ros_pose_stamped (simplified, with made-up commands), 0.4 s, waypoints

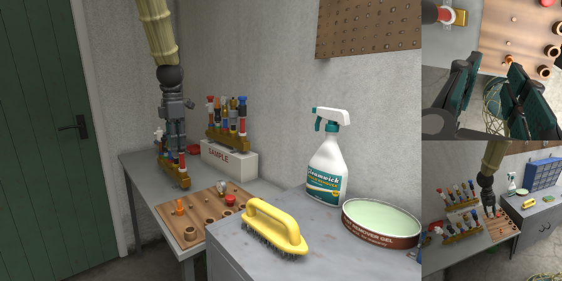R 671 -226 237, 0 0 -100, -76 -65 0, 36. Camera 15 -543 449, 92 27 -28, 27 -96 -4
pose: {position: {x: 0.6714, y: -0.2261, z: 0.2367}, orientation: {x: 0.907, y: -0.421, z: 0.000, w: 0.001}}
gripper: {position: 0.0363}

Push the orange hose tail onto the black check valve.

pose: {position: {x: 0.6065, y: -0.2477, z: 0.0862}, orientation: {x: 0.896, y: -0.444, z: 0.001, w: 0.002}}
